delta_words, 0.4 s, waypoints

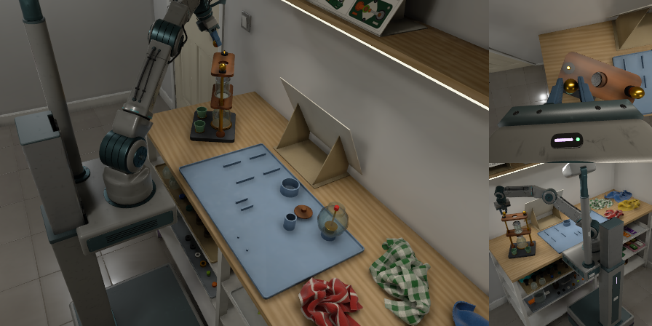R -73 633 1586, 39 90 18, 42 0 -91, 28. Base. Camera 1024, 4 63 78, 100 -7 0

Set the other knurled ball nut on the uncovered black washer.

R left 1 down 3 away 2 tipaway 0 close 5
